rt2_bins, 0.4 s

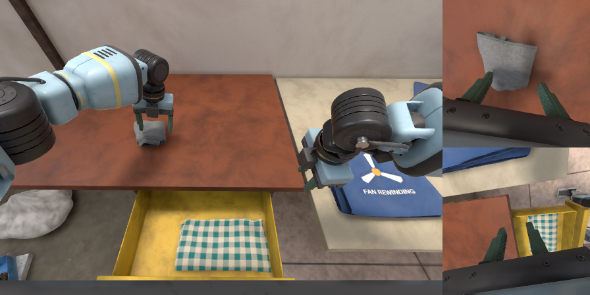R 421 -203 940, 14 0 -99, -99 -7 -14, 36. L 648 218 884, -4 18 -98, 10 -98 -18, 81. Base. Head 0 50. Camera 176 0 1341, 64 0 -77, 0 -100 0

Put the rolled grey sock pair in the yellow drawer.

0 128 127 129 128 128 128 171 128 128 98 128 127 128 101 128 128 128 128 128
